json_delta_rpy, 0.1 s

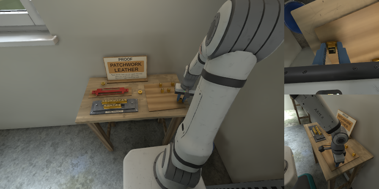R 426 -160 833, 1 0 -100, 28 96 0, 24. Camera 0 141 1419, 64 -7 -76, -11 -99 0

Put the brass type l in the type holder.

{"arm": {"grip": 0.00}}
